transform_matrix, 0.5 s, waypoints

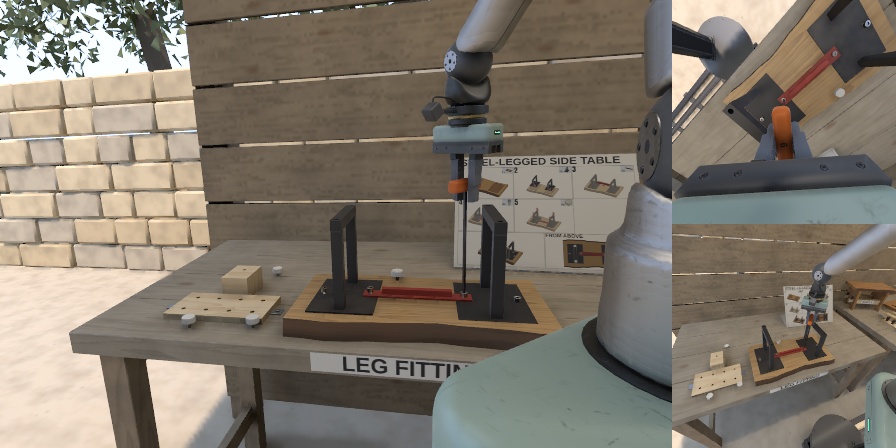R 460 -169 232, 0 0 -100, 98 20 0, 19. Camera -85 379 355, 86 -45 -22, -47 -88 -4
matrix: -0.204 0.979 -0.003 0.460 0.979 0.204 -0.002 -0.169 -0.001 -0.004 -1.000 0.232; gripper: 0.019

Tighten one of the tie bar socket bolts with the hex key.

matrix: 0.475 0.880 -0.003 0.459 0.880 -0.475 0.001 -0.170 -0.001 -0.003 -1.000 0.231; gripper: 0.010
